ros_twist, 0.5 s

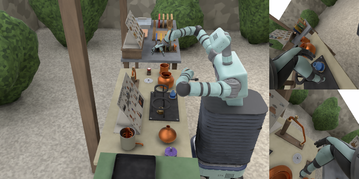R 562 -337 1013, 0 0 -100, 97 -26 0, 81, tips 13 -10 103, 18 89 104, 3 90 105. L 360 -77 866, 3 0 -100, -17 99 0, 62, tips 13 -2 104, 18 -76 105, 3 -77 105. Base. Camera 572 1501 1922, 9 -82 -57, -100 -9 -2

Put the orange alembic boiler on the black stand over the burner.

right_twist: {linear: {x: 0.002, y: 0.000, z: -0.021}, angular: {x: 0.00, y: 0.00, z: 0.00}}
right_gripper: {position: 0.081}
right_thumb: {thumb_x: 0.000, thumb_y: 0.000, thumb_z: 0.000}
right_index: {index_x: 0.000, index_y: 0.000, index_z: 0.000}
right_middle: {middle_x: 0.000, middle_y: 0.000, middle_z: 0.000}
left_twist: {linear: {x: 0.001, y: -0.001, z: -0.018}, angular: {x: 0.00, y: 0.00, z: 0.00}}
left_gripper: {position: 0.062}
left_thumb: {thumb_x: 0.000, thumb_y: 0.000, thumb_z: 0.000}
left_index: {index_x: 0.000, index_y: 0.000, index_z: 0.000}
left_middle: {middle_x: 0.000, middle_y: 0.000, middle_z: 0.000}
cmd_vel: {linear: {x: 0.000, y: 0.000}, angular: {z: 0.000}}
